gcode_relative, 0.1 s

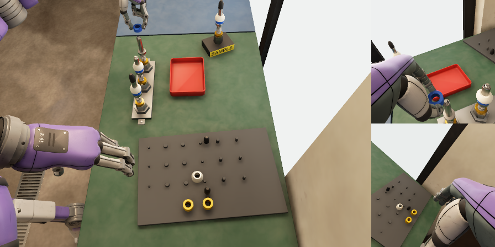R 418 -46 381, 0 0 -100, 100 0 0, 96, tips 15 -12 123, 21 106 124, 4 106 125, -13 107 122. L 510 517 203, -6 -34 -94, -98 18 0, 13, tips 15 -28 124, 15 -68 125, 6 -45 64, -10 -42 57. Base. Camera 558 -250 806, 6 51 -86, 98 -18 -4

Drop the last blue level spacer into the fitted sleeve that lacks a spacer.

T2 G91 G1 X-0.6 Y-4.3 Z-1.3 A0.0 B0.0 C0.0 S0.0
